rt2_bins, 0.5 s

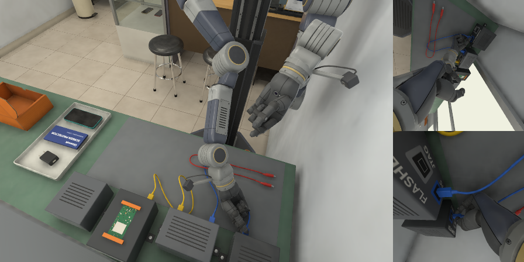R 600 178 42, 69 71 -11, -21 5 -98, 0, tips 10 40 122, 16 58 126, 7 45 63, -10 43 56, -22 42 51. L 469 121 338, 89 -45 -7, 7 -3 100, 8, tips 15 -30 124, 16 -64 125, 6 -44 74, -10 -41 66, -21 -40 59. Base. Camera 802 85 706, -59 -18 -78, -33 94 3

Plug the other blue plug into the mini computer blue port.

0 123 128 126 128 128 128 255 122 113 134 125 149 138 128 128 128 128 128 128 128 128 128 128 128 128 128 128 128 233 128 128 128 128 128 128 128 128 128 128 128 128 128 128 128 128 128 128
